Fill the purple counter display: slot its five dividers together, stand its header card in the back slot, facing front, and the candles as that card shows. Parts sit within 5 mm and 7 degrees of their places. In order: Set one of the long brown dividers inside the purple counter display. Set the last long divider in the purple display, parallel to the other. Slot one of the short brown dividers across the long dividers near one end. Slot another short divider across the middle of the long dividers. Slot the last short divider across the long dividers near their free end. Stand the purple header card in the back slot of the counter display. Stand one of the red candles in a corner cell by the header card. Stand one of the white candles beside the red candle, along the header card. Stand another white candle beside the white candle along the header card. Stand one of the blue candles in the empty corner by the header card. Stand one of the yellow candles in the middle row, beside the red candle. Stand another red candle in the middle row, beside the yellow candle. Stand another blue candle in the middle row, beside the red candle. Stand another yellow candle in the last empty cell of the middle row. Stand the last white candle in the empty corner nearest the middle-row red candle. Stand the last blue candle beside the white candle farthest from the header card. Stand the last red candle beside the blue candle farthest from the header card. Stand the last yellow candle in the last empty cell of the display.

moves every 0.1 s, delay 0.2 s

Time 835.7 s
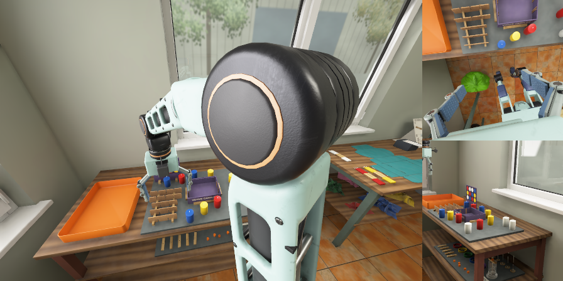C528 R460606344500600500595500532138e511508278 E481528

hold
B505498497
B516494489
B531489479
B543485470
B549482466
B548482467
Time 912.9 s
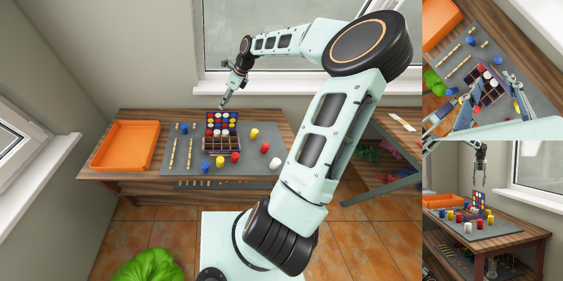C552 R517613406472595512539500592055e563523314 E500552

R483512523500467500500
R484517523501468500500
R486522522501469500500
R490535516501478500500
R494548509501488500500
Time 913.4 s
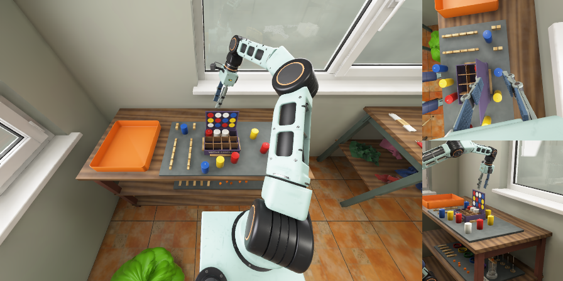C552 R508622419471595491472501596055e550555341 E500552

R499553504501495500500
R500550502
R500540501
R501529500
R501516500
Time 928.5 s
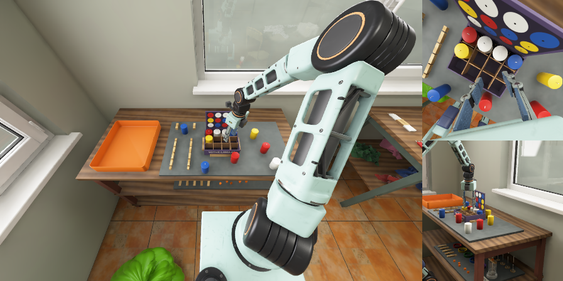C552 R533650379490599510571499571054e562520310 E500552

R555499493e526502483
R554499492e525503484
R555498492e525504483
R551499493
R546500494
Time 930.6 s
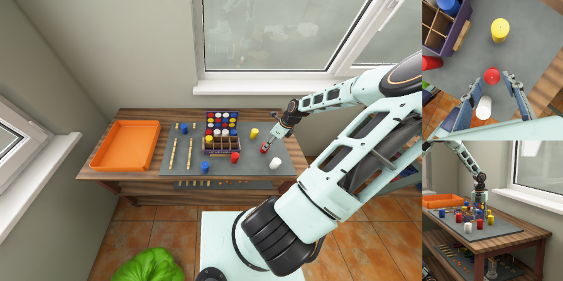C552 R582659370491599510571500571054e586528300 E500552

hold
hold
R497484501
R491468502
R475467504
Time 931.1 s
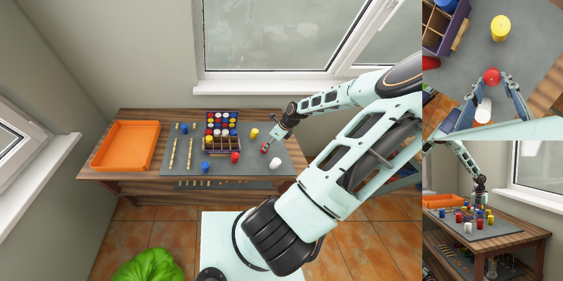C552 R582661370490599510571500571042e585528300 E500552

R459477507
R451486510
R449489510
R449491509
R449491510e480495510
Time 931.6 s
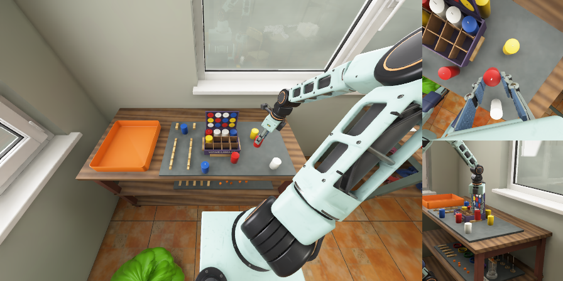C552 R566648373491599510571499571042e576521300 E500552

R449491510
R449491510
R450491509
R449491509
R450491510
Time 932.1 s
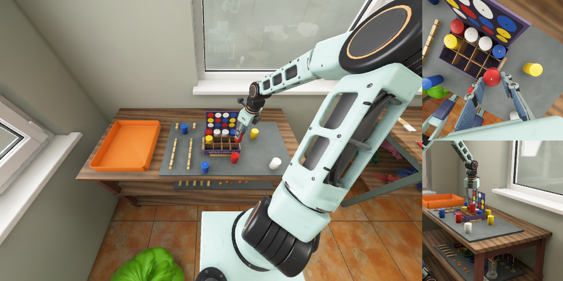C552 R535643379491599510571499571042e560518308 E500552

R455493509
R466501506
R480509504
R491514502
R497516501
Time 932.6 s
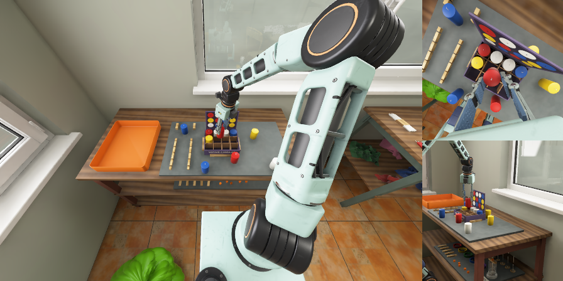C552 R512641384491599510571499571042e550519315 E500552

R500511499
hold
R500500500
hold
R500500500
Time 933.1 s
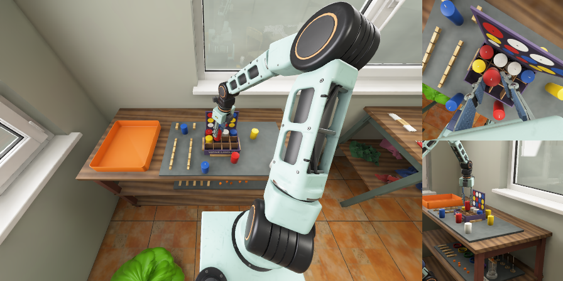C552 R511646384490599510571499571042e549521317 E500552

hold
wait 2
R500503499
R500506499
R500510499
R500514500
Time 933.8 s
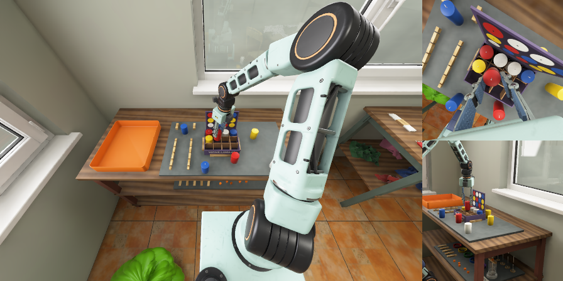C552 R511647384490599510571500571042e549522318 E500552

R500520500
R500524500e500512512
R500521500e500511511
R500516500e499508508
R500509500e499504504
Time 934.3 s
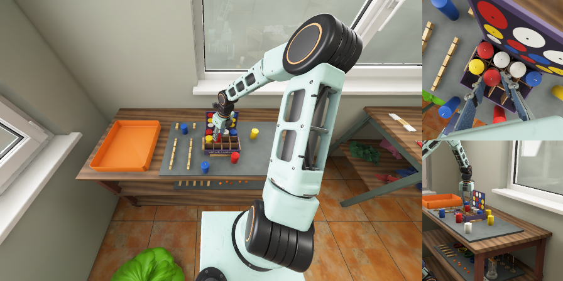C552 R511657384490599510571500571042e548527323 E500552

Re500501501
hold
hold
R500501500500500500510
R500501500500500500507
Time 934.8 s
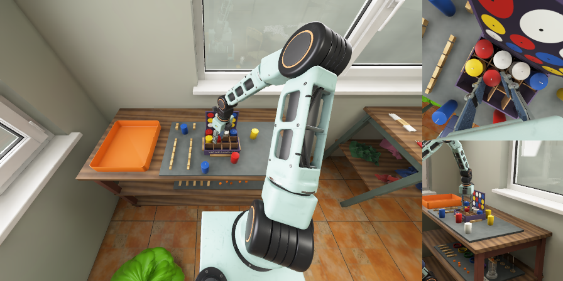C552 R511660384490599510571500571042e548528324 E500552

hold
hold
R499489500
R497472500
R485468500500500500505
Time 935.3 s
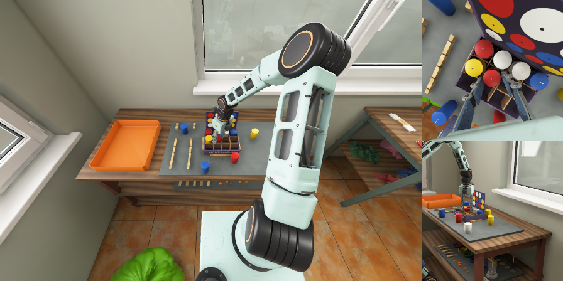C552 R511660384490599510571500571050e548528324 E500552

R463481501
R449495508
R446499516
R450499524
R452499528
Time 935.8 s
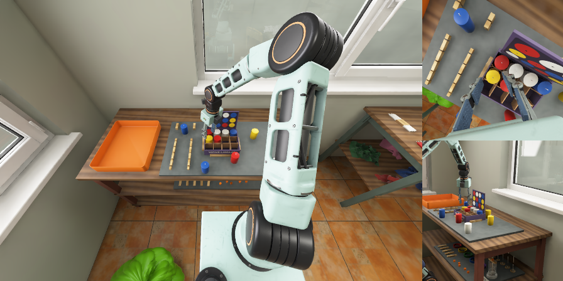C552 R494650386490599510571500571055e541525322 E500552

R452499530
R454499530e471530520
R456499529501500500500e471531517
R459499527e471530513
R469502520
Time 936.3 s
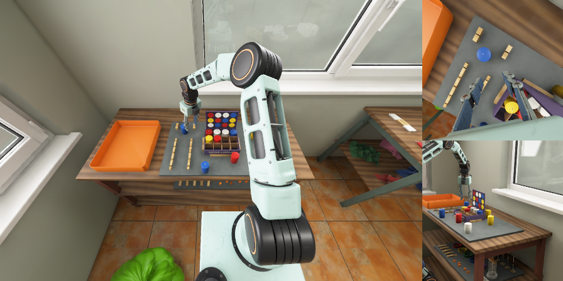C552 R466649404491599509571500571055e521542335 E500552

R484510511
R495512504
R499506502
R500501501
hold
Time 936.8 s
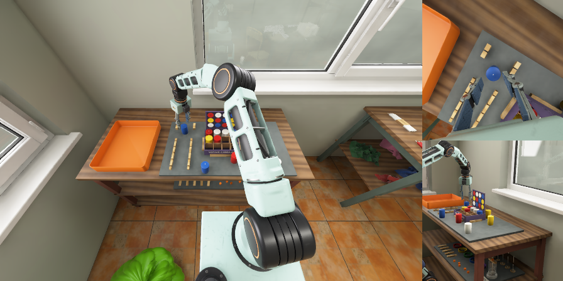C552 R457653409491599510571500571055e514551339 E500552

hold
hold
R501505502
R501510503
R500513503
R500513501
